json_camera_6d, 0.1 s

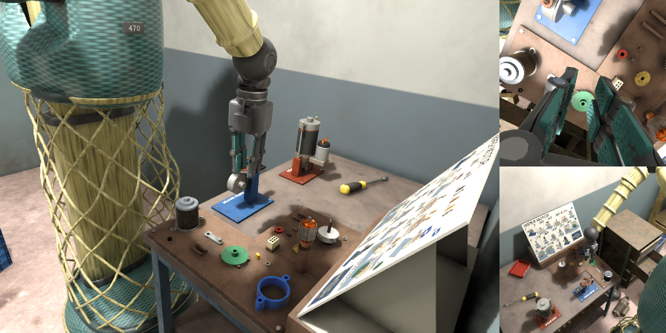R -6 -4 707, -7 90 44, 90 25 -36, 24. Base. Camera 490, 6 -90 -43
{"arm": {"position": [-0.006, -0.004, 0.707], "rotation": [0.429, -0.371, 0.823, 0.900, 0.245, -0.359], "gripper": 0.024}, "base": [0.000, 0.000, 0.000]}

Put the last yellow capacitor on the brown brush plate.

{"arm": {"position": [0.010, 0.037, 0.675], "rotation": [0.133, -0.426, 0.895, 0.989, 0.111, -0.094], "gripper": 0.024}, "base": [0.000, 0.000, 0.000]}
